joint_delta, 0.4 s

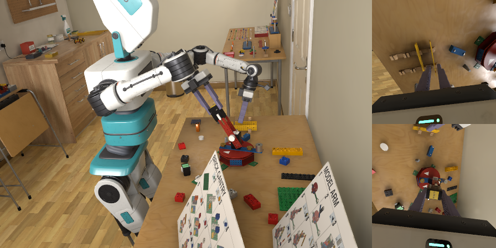R joints 111 2 -94 109 -99 96 30, 416 29 1031, 51 -13 -85, 83 -21 52, 45. L joints 87 36 -99 63 -75 91 25, 513 270 865, -27 -9 -96, 0 -100 10, 21. Torso joints 365. Base. Camera 588 -1322 1607, -20 88 -42, 98 17 -10

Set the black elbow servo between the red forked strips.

R491502489498488491498494 B500500500
